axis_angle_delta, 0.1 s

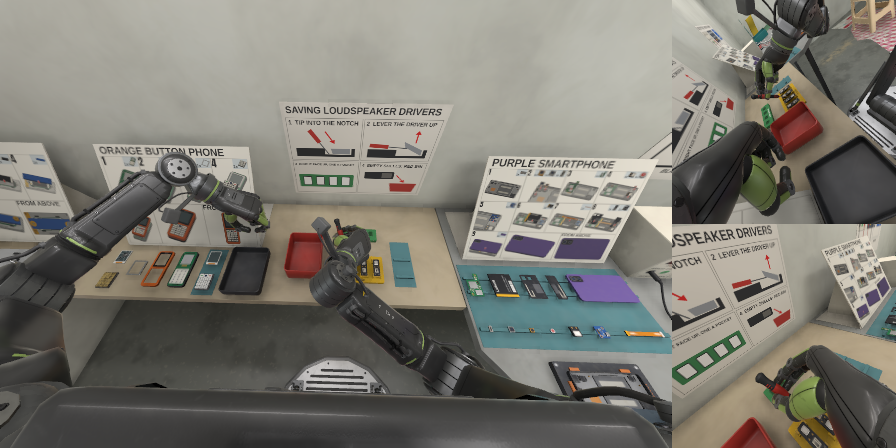R 449 -3 111, 67 36 -65, 47 -88 0, 9, tips 15 34 125, 24 58 125, 6 58 125, -10 41 58, -22 41 53. L 447 232 118, 1 -1 -100, -2 100 -1, 2, tips 18 -35 106, 18 -59 108, 6 -43 74, -10 -40 66, -22 -39 60. Base. Camera 97 4 604, 62 1 -79, 3 -100 0

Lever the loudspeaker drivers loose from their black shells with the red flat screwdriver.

right position: 0.3 -1.4 -0.5; rotation: 0.03 -0.07 -1.00 13.5; gripper: 0.0; thumb: 0.1 0.7 -0.2; index: -0.1 -0.4 -0.1; middle: 0.0 -0.2 -0.1; ring: 0.0 0.0 0.0; little: 0.0 0.0 0.0
left position: 0.0 0.0 0.0; gripper: 0.2; thumb: 0.0 0.0 0.1; index: 0.0 0.0 0.0; middle: 0.0 0.0 0.0; ring: 0.0 0.0 0.0; little: 0.0 0.0 0.0
